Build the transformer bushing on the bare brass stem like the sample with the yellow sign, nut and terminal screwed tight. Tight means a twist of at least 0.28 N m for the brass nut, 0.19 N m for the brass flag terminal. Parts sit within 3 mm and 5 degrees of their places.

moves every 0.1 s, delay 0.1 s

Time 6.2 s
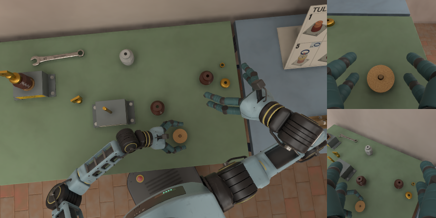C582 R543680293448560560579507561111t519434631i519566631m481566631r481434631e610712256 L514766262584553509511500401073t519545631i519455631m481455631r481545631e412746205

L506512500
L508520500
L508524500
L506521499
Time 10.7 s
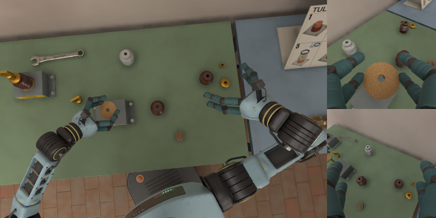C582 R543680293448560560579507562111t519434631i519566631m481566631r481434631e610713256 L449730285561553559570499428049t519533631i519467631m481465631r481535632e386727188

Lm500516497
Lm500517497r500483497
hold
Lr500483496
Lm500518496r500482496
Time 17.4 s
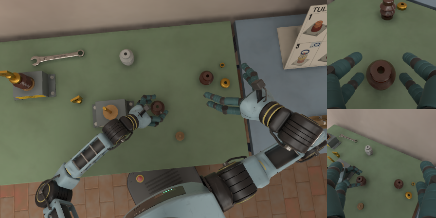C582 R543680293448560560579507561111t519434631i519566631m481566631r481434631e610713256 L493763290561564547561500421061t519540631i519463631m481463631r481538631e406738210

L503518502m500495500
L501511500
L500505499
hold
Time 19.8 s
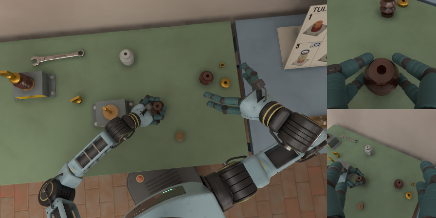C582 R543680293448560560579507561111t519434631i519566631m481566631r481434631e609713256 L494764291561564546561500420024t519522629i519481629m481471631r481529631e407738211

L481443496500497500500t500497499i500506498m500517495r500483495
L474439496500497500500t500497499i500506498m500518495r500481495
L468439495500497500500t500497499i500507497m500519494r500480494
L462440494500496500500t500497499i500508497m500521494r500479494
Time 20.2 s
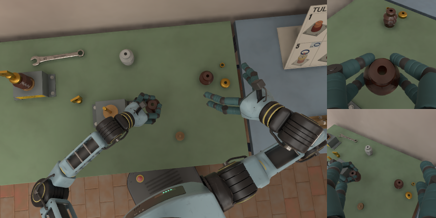C582 R543680293448560560579507562111t519434631i519566631m481566631r481434631e609713256 L487746291559564548563500422020t519519628i519483628m481472630r481529631e401731212

L458443493500496500500t500497499i500509497m500522493r500477493
L454446493500496500500t500496499i500510497m500523493r500476492
L449452492500496500500i500510496m500524492r500474491
L444459492500496500500t500495499i500511496m500525492r500473491
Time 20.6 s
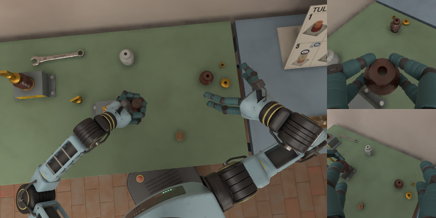C582 R543680293448560560578507562111t519434631i519566631m481566631r481434631e609713256 L473727289557565551567500425017t519518628i519484628m481473630r481529631e393723209

L442471492m500525491r500474491e479489475
L442482492500498500500t500497499i500509497m500524492r500475492
L451493494t500498499i500507497m500522493r500477493
L462500495t500499500i500505498m500520494r500478494
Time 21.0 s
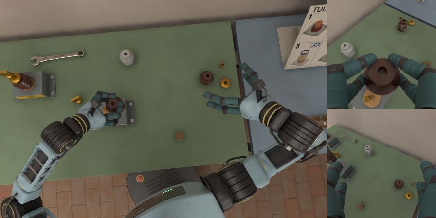C582 R543680293447560560578507562111t519434631i519566631m481566631r481434631e609713256 L457719287556564553569500427016t519517628i519485628m481473630r481529631e388720203

L477502497m500519494r500479494
Lt500499500m500520494
Li500505498
Lt500499499m500519494r500480494
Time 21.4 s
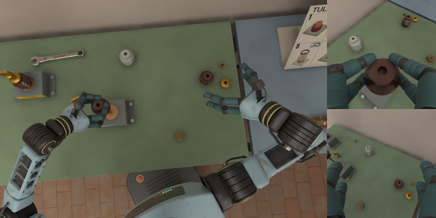C582 R543680293448560560579507562111t519434631i519566631m481566631r481434631e609713256 L447719286555565553569500428017t519518628i519484628m481473630r481529631e385720197

L500499498i500504499
Lm500518495
L500500499i500506498m500520494r500477493
L500501500t500498500
L500503501m500521494
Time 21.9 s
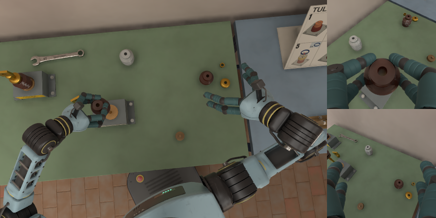C582 R543680293448560560579507561111t519434631i519566631m481566631r481434631e609713256 L447719286555565553569500428017t519518628i519484628m481473630r481529631e385720197

L499504500r500478493
L499506499
L499508498m500520494r500479494
L500507498t500499499i500505498m500519494
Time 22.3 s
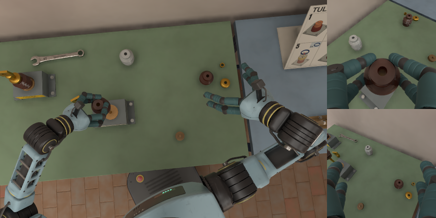C582 R543680293448561560579507561111t519434631i519566631m481566631r481434631e609713256 L447722287555565553569500428017t519518628i519484628m481473630r481529631e386721197

Li500504498r500480494
hold
Li500505498r500479494
Lt500498500i500506498m500521494r500477493
Lt500497499i500508497m500522493r500476492
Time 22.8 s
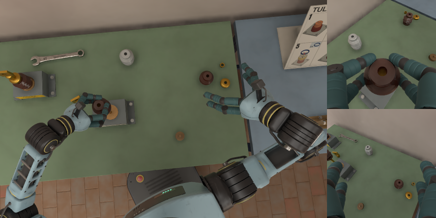C582 R543680293448560560579507561111t519434631i519566631m481566631r481434631e609713256 L447723287555565553569500428017t519518628i519485628m481473630r481529631e386721196

L500501498t500498499i500506498m500517495r500481495
L500506498t500499500i500502500m500506499r500494499
L500513499t500502500i500499500m500499500r500501500
L500521499t500504500i500497500m500497500r500503500
L499527498t500504500i500496500m500496500r500504500
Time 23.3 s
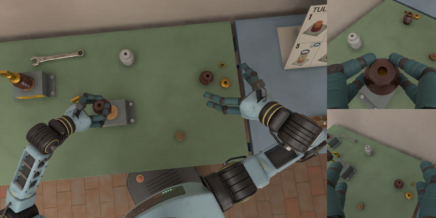C582 R543680293448560560579507561111t519434631i519566631m481566631r481434631e609713256 L447726287555565553569500428019t519519628i519483628m481471631r481531631e386723195

L499534498
L499538498
L500540498
L500538499
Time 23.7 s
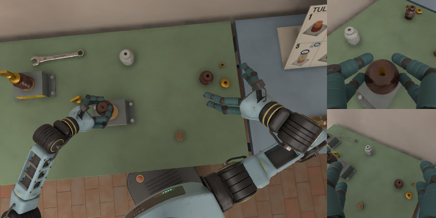C582 R543680293448560560579507562111t519434631i519566631m481566631r481434631e609713256 L447737287555565553569500428026t519522628i519480628m481466631r481536631e387727191

L500534499t500503501i500496501m500502500r500497500
L500530499t500505502i500493502m500503500r500495500
L500522498t500506502i500492502
L500515498
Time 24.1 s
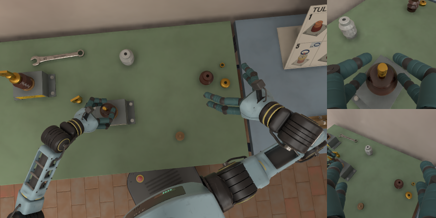C582 R543680293448560560579507561111t519434631i519566631m481566631r481434631e609713256 L447747287555564553569500428031t519525629i519477629m481468631r481533631e388730189

L500513499i500496501r500495500
Lm500505500r500495500
Lt500501500m500502500r500498500
hold
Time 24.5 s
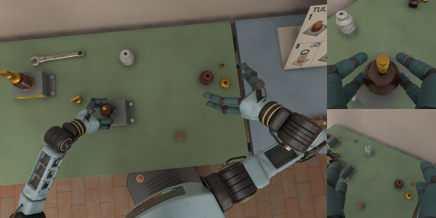C582 R543680293448561560579507561111t519434631i519566631m481566631r481434631e609713256 L447751287555565553569500428041t519529630i519471631m481469631r481531631e388731188

hold
Lm500502500
R503503502t500512500i500488500m500488500r500512500 Lt500513500i500487500m500489500r500511500
R508508508 Lt500514501i500486500m500485500r500515500
R516517516t500511499i500489499m500489499r500511499 Li500488500m500485500r500515500
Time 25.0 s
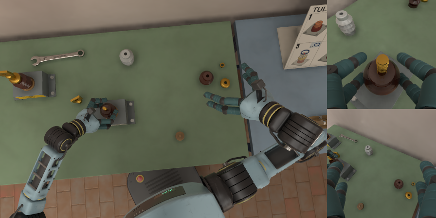C582 R543680293448560560579507562102t519441632i519560632m481560632r481440632e609714255 L447752286555565553569500428055t519536631i519465631m481464631r481536631e388731188

R524527523501500501500t500510499i500490499m500490499r500510499 Lm500494500r500506500
R530538527502500501500t500512500i500489500m500489500r500511500 Lm500499500r500501500
R533546529504500501500t500513500i500488500m500488500r500512500 Lm500502500r500498500
R532552528504500501500t500512500i500488500m500488500r500512500 L499499498
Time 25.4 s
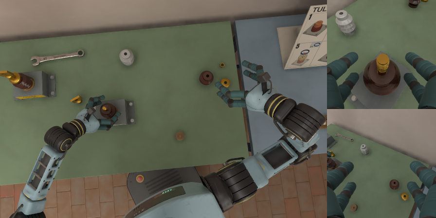C582 R551690301446559560578507562075t519455631i519547631m481547631r481453631e605729249 L447752287555565553569500428070t519543631i519457631m481455631r481545631e388731188

R531556526505500501500t500505500i500490500m500490500r500511500e474551460 L497499497m500501500
R528560523505500501500t500504500i500495500m500495500r500505500e471546457 L495499495
R526563520506500501500t500501500i500499500m500499500r500501500 L493499492
R522565517506500501500t500508499i500490499m500490499r500509499 L490500489
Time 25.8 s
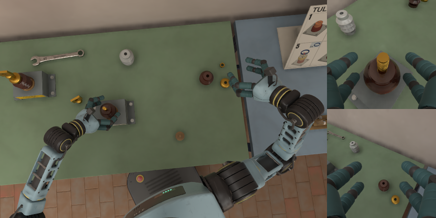C582 R561708311445555563577506563056t519464631i519537631m481537631r481464631e595746236 L446751286555565553569500428070t519543631i519457631m481456631r481544631e387730187

R519567514506500501500t500501500i500499500m500499500r500501500 L488500486
R516569510506500501500t500507500i500489499m500489499r500511499 L485496486500499500500
R513570507505500501500t500498500i500502500m500502500r500498500 L484489486500498500500
R509570504505500501500t500497500 L479482486499492501500
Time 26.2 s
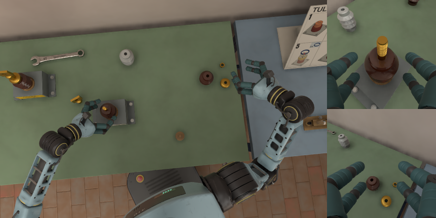C582 R567731316443549566577503564044t519469631i519530631m481530631r481470631e583755222 L442751282555565553570500428070t519543631i519457631m481456631r481544631e385728181

R505570502504500501500 L470476485497483502500
R502569500504500501500e467510477 L459474486496473503500
R499566499e470508483 L451476488496464502500
R496557500e475506489 L446481490497459502500
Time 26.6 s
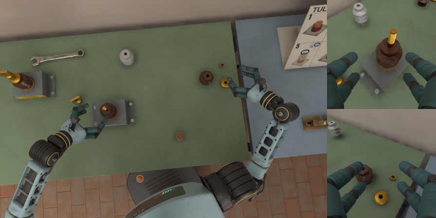C582 R569754317442544568576501565052t519465631i519534631m481534631r481466631e572759214 L431744278541568561583500444070t519543631i519457631m481456631r481544631e381721173

R494545501 L443487493499456501500
R495530502 L442490495501458501500
R497516501 L442493496503463500500
L449495497503473500500
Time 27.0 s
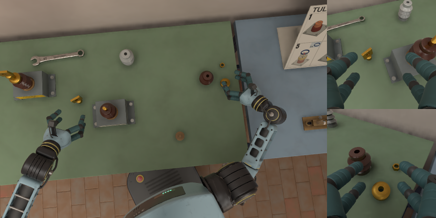C582 R568768318442544569576500565052t519465631i519534631m481534631r481466631e568759212 L414740276512569571599500484070t519543631i519457631m481456631r481544631e380716167

L458498497502484500500
L471498498
R501499499
hold
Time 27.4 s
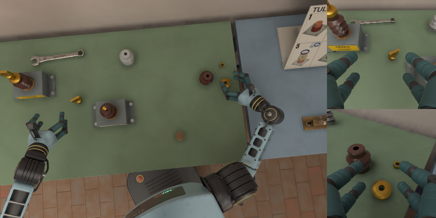C582 R567769318442544568576500565052t519465631i519534631m481534631r481466631e568760212 L398738275495567574600500508070t519543631i519457631m481456631r481544631e379712162

hold
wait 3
R501499499
L502500499
hold
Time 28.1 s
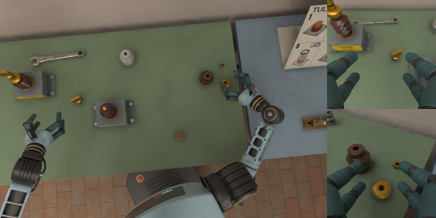C582 R567769318442544568576500565052t519465631i519534631m481534631r481466631e568759212 L397738275494567574600500508070t519543631i519457631m481456631r481544631e379712162

R501499499
hold
hold
R498506501
R496513503501500500500
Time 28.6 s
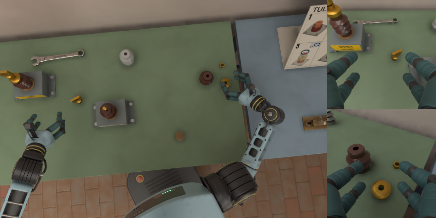C582 R567769318442544568576500565052t519465631i519534631m481534631r481466631e568760212 L397738275494567574600500508070t519543631i519457631m481456631r481544631e379712162

R494521505
R494524506
R495522505
R497517503
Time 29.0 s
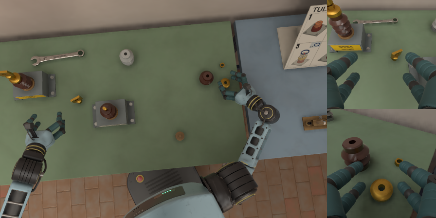C582 R565776320442544569576500565052t519465631i519534631m481534631r481466631e566760212 L397738275494567574600500508070t519543631i519457631m481456631r481544631e379712162

R498511501
hold
R500502499
hold
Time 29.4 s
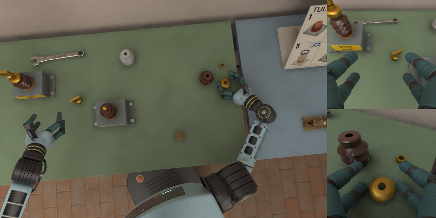C582 R565779320442543569576500565052t519465631i519534631m481535631r481466631e565760213 L397738275494567574600500508070t519543631i519457631m481456631r481544631e379712162

hold
R501501500t500511500i500489500m500489500r500510500
Rt500509499i500487498m500487498r500513498
R501501500499500500500t500521494i500468490m500468490r500533490
Rt500531486i500455475m500454475r500547475
Rt500528486i500461475m500453472r500547472
